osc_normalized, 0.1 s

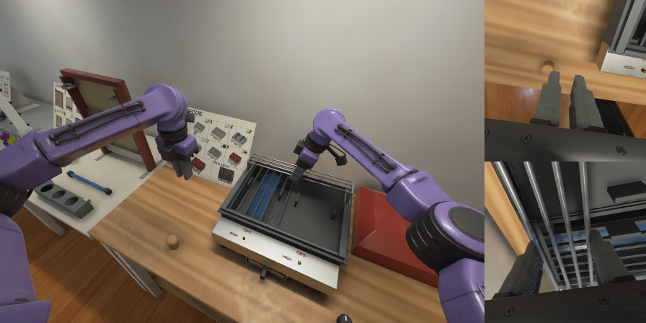R 670 -55 957, 7 25 -97, -98 21 -1, 55. L 505 272 1037, -1 -1 -100, -22 -98 1, 16. Base. Camera 133 19 1443, 74 17 -65, 22 -98 0

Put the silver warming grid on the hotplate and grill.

[0.000, -0.002, -0.023, 0.000, 0.000, 0.000, 0.04, 0.000, 0.000, 0.000, 0.000, 0.000, 0.000, 0.66, 0.000, 0.000, 0.000]
